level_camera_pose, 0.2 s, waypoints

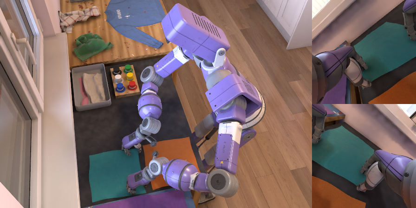R -133 1385 797, -2 100 0, -98 -2 -18, 34, tips 12 5 125, 21 54 126, 4 54 125, -13 56 122. L -101 1385 616, -2 100 -1, 98 2 18, 35, tips 12 -5 124, 21 -54 126, 4 -55 125, -13 -56 121. Base. Camera 1392, 0 78 63, 100 1 0
R467846449498600500402498482034t500500500i500500500m500500500r500500500 L475846404498600499598502518035t500500500i500500500m500500500r500500500 B500500500

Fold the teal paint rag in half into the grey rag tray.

R467847449498600500402497481034 L475847404498600500598502518035i500499500m500500501
